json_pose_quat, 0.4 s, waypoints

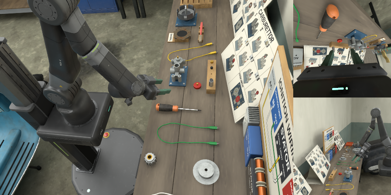R 443 117 944, 56 56 -61, -67 74 6, 54. Base. Camera 635 -521 1732, -25 57 -78, 97 19 -18
{"arm": {"position": [0.443, 0.117, 0.944], "rotation": [0.401, -0.307, 0.843, 0.184], "gripper": 0.054}, "base": [0.000, 0.000, 0.000]}

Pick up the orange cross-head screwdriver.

{"arm": {"position": [0.429, 0.070, 0.928], "rotation": [0.411, -0.220, 0.879, 0.104]}, "base": [0.000, 0.000, -0.001]}
